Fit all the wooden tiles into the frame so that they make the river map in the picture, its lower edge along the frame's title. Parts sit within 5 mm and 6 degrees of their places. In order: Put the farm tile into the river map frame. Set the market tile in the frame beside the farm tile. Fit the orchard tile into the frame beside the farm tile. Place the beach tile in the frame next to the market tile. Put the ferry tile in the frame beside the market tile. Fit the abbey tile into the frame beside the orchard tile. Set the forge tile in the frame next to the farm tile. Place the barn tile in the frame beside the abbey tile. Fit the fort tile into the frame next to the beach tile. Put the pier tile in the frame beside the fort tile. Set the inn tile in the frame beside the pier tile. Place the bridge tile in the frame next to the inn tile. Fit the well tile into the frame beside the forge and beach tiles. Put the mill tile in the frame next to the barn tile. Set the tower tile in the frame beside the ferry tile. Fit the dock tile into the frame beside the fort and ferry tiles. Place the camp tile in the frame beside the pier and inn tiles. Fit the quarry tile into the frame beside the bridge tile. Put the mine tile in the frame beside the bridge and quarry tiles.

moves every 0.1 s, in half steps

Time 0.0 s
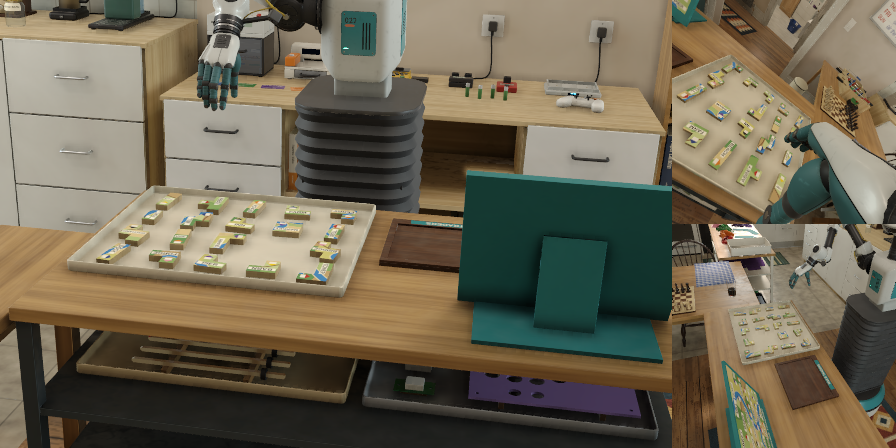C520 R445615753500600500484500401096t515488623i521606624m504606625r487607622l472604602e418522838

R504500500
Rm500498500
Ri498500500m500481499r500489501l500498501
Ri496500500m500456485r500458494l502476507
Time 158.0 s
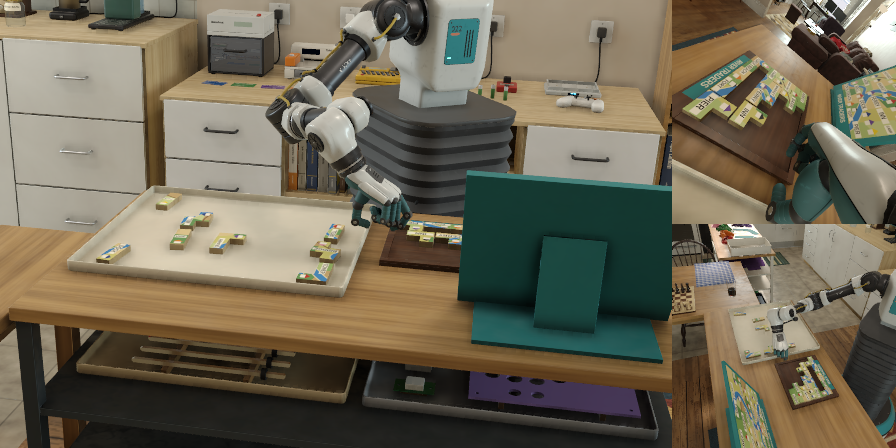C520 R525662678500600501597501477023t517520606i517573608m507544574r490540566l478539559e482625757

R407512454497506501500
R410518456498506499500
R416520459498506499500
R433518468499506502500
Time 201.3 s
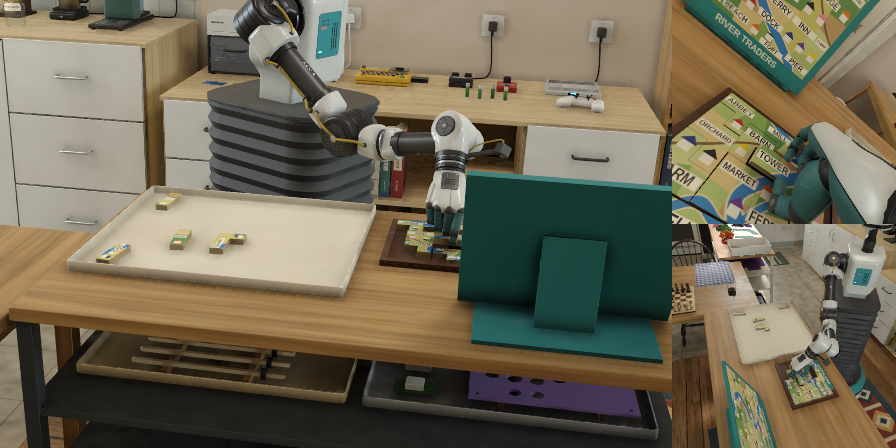C520 R564667682501600502485502401013t518527607i518565608m506545562r490543556l478542551e514634763

R503508499
R504512500
R504512502
R502510501
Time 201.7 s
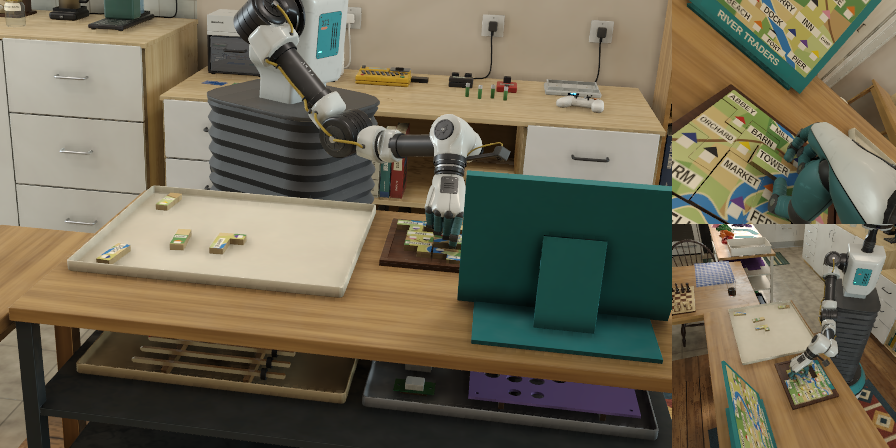C520 R564669682501600503486503401013t518527607i518565608m506545562r490543556l478542551e513635763

hold
hold
hold
R504502500
R502504501
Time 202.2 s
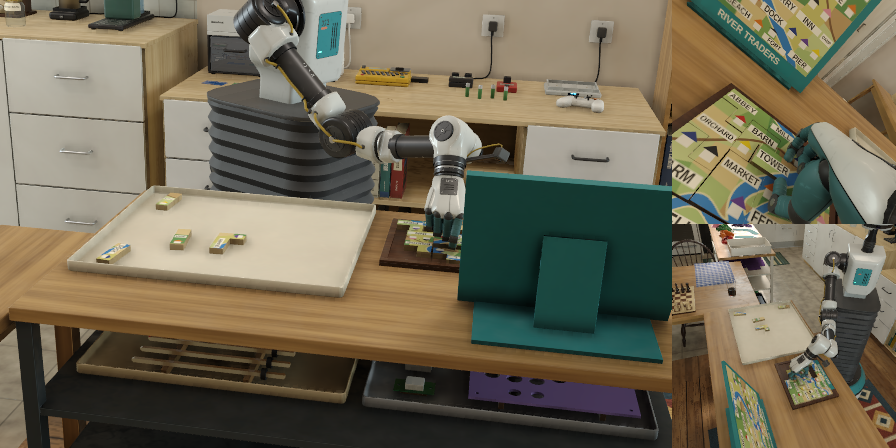C520 R564670682502600502486503401013t518527607i518565608m506545562r490543556l478542551e513635763

hold
hold
R504500500
R507500499t499507497i501492496
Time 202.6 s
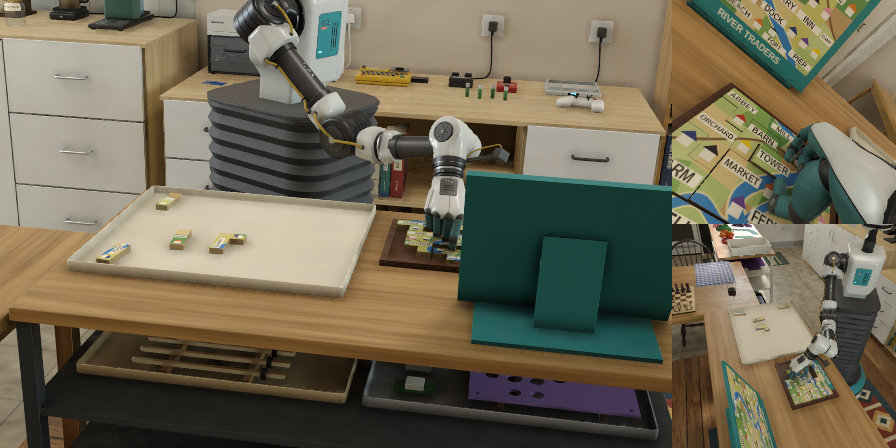C520 R564670682502600502486503401013t518527607i518565608m506545562r490543556l478542551e513635764

Rt500502499i501497499
Rt500499500i500501500
Rt500496500i500503500
Rt499495500i499505500
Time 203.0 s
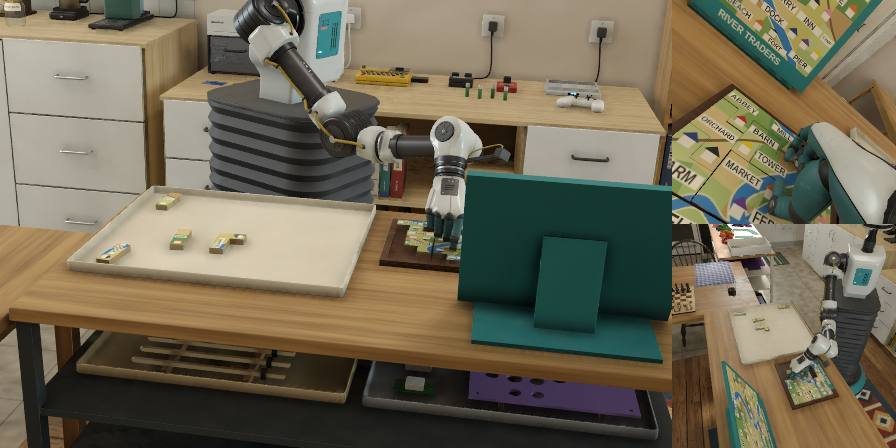C520 R565670682502600502486503401016t518525607i518567608m506545562r490543556l478542551e513635763

Ri499505500m500499502r500499501l500499501
Rt499499500m500499506r500499502
Rt500501499r500498506l500499504
Ri500500499m500500506r500499504l501499504
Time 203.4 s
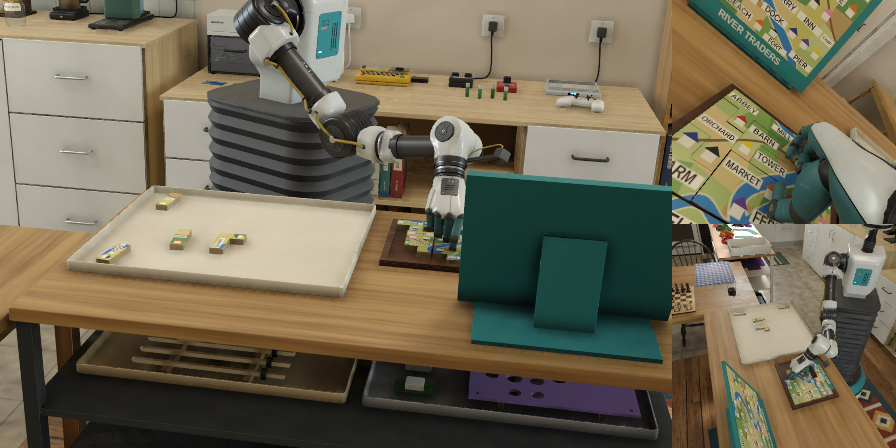C520 R565670682502600502486503401019t517523607i517571608m506544568r490541560l478540553e513635763

Rm500500506r500497504l501499506
Rr500499505
Rm500499503l500499504
Rr500501503l500500502
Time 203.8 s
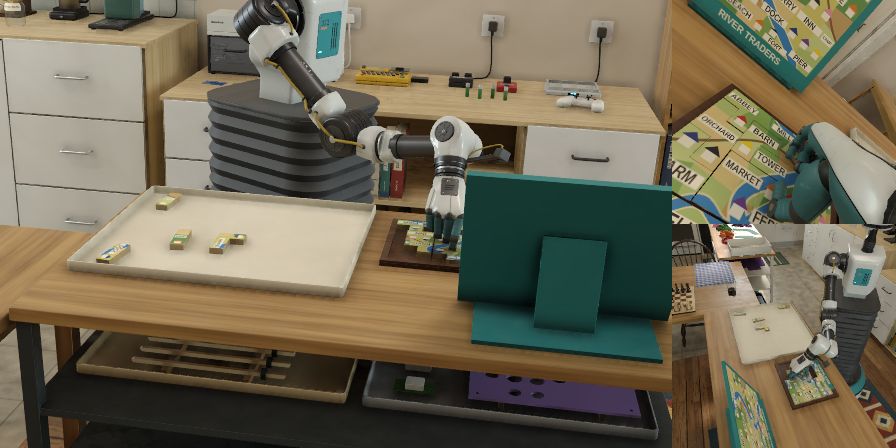C520 R565670682502600502486503401018t517523606i517570607m506543574r490540565l478539559e513635763

Rm500500501
R504496500r500500501
R504488500
R498478499500498500500
R487470495500492500500
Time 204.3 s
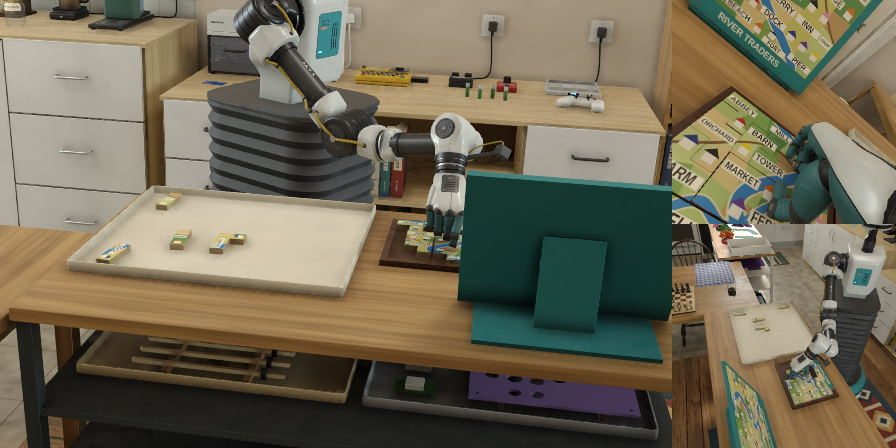C520 R565668682502600503487503401019t517523606i517570607m506544574r490540566l478539559e514634763

R464468486500478500500t500497500i500503500
R437472474500462500500
R415482465499450502500
R405492462497442501500
